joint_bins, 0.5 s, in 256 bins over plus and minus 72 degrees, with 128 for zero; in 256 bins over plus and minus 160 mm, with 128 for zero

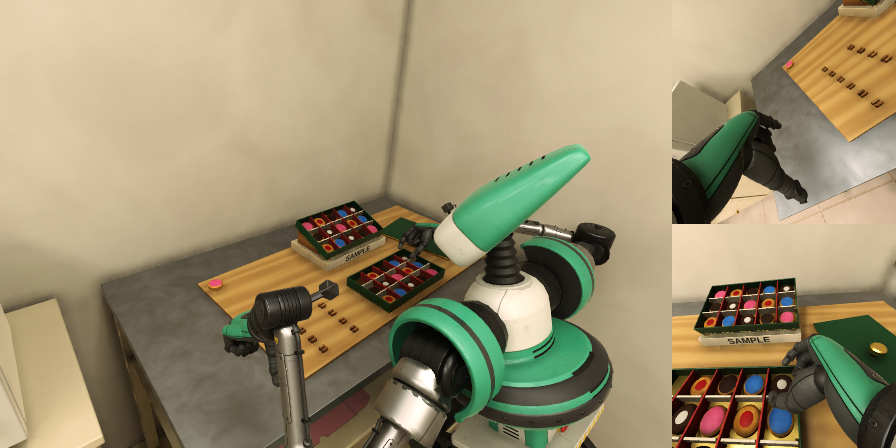R joints 126 95 -106 132 79 -38 68, 521 -225 57, 15 65 -74, 98 -21 1, 29, tips 15 16 125, 15 77 125, 6 43 74, -10 40 66, -21 39 59. L joints 4 54 73 135 85 -115 12, 334 428 141, 0 0 -100, -100 0 0, 72, tips 15 12 123, 15 -106 124, 6 -43 75, -10 -40 67, -22 -38 62. Torso joints 98. Base. Camera -135 685 689, 66 -60 -45, -65 -76 6

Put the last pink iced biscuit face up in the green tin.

135 121 137 123 137 105 118 79 128 128 128 128 128 128 128 128 128 128 128 128 128 128 128 111 145 118 124 125 154 141 116 128 113 129 128 144 129 128 128 128 128 128 127 128 128 127 128 128 128 128
